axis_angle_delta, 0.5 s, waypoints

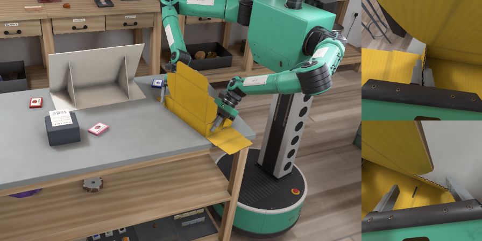R 592 -127 904, 45 45 -77, 55 -82 -16, 100. L 565 118 896, 61 2 -79, 3 -100 0, 2. Base. Camera 1503 1096 1823, -51 -65 -56, -81 58 7

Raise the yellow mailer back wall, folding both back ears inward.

right position: -3.1 2.1 0.1; rotation: -0.17 0.14 -0.98 9.8; gripper: 10.0
left position: 0.1 0.1 -0.3; rotation: 0.71 -0.35 0.61 0.2; gripper: 0.0
base: 0.0 0.0 0.0
